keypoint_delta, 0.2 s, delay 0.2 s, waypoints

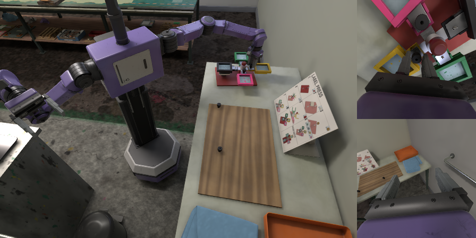R -457 490 409, 76 36 -54, -57 -3 -82, 94. L 470 874 1192, 0 100 0, -58 0 81, 30. Base. Camera 986, -4 77 63, 100 5 0

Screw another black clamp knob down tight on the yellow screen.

R500500500 L501501500479500473518500528 B500500500
